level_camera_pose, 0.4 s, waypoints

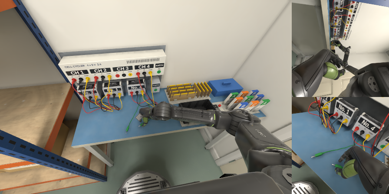R -23 587 317, -21 96 -19, -42 8 90, 10, tips 15 29 124, 15 65 125, 7 43 74, -10 40 66, -22 40 59. L -217 564 -60, 75 -66 5, -7 -15 -99, 10, tips 15 -34 125, 21 -59 126, 4 -59 126, -13 -60 122, -28 -62 109. Base. Head -9 49. Camera 611, 0 75 66, 100 0 0
R494647329479596481458508590010t500500500i500500500m500500500r500500500l500500500 L446641235575434505493485401010t500500500i500500500m500500500r500500500l500500500 B500500500 E500500

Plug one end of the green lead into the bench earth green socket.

R498644331451580465451508587011t500499500r500501500
